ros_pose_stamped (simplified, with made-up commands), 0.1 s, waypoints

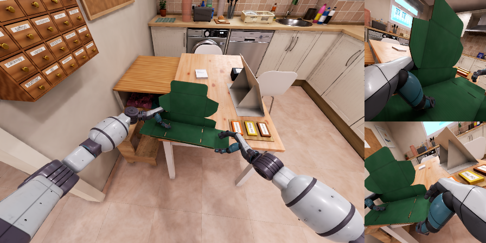R 627 -173 793, 26 78 -57, 96 -29 3, 80, tips 22 8 154, 30 109 155, 6 108 155. L 790 117 767, -19 -78 -60, -87 42 -26, 65, tips 27 -16 153, 30 -103 155, 5 -101 154. Base. Head 4 48. Camera 200 5 1425, 67 5 -74, 7 -100 0
right_pose: {position: {x: 0.6274, y: -0.1730, z: 0.7930}, orientation: {x: -0.708, y: -0.531, z: -0.382, w: 0.266}}
right_gripper: {position: 0.0802}
right_thumb: {thumb_x: 0.0215, thumb_y: 0.0078, thumb_z: 0.1535}
right_index: {index_x: 0.0296, index_y: 0.1087, index_z: 0.1545}
right_middle: {middle_x: 0.0058, middle_y: 0.1081, middle_z: 0.1545}
left_pose: {position: {x: 0.7901, y: 0.1169, z: 0.7675}, orientation: {x: 0.428, y: -0.785, z: 0.330, w: 0.302}}
left_gripper: {position: 0.0650}
left_thumb: {thumb_x: 0.0273, thumb_y: -0.0165, thumb_z: 0.1535}
left_index: {index_x: 0.0298, index_y: -0.1031, index_z: 0.1546}
left_middle: {middle_x: 0.0055, middle_y: -0.1005, middle_z: 0.1543}
base: {forward: 0.0000, left: 0.0000, turn_left: 0.000}
head: {pan: 0.071, tilt: 0.837}

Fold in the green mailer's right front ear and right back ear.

right_pose: {position: {x: 0.6341, y: -0.1426, z: 0.7810}, orientation: {x: -0.715, y: -0.516, z: -0.384, w: 0.273}}
right_gripper: {position: 0.0807}
right_thumb: {thumb_x: 0.0216, thumb_y: 0.0073, thumb_z: 0.1535}
right_index: {index_x: 0.0297, index_y: 0.1092, index_z: 0.1545}
right_middle: {middle_x: 0.0057, middle_y: 0.1079, middle_z: 0.1545}
left_pose: {position: {x: 0.7892, y: 0.1156, z: 0.7616}, orientation: {x: 0.427, y: -0.786, z: 0.333, w: 0.298}}
left_gripper: {position: 0.0679}
left_thumb: {thumb_x: 0.0213, thumb_y: -0.0124, thumb_z: 0.1534}
left_index: {index_x: 0.0298, index_y: -0.1005, index_z: 0.1547}
left_middle: {middle_x: 0.0055, middle_y: -0.1007, middle_z: 0.1543}
base: {forward: 0.0006, left: 0.0002, turn_left: 0.000}
head: {pan: 0.073, tilt: 0.836}
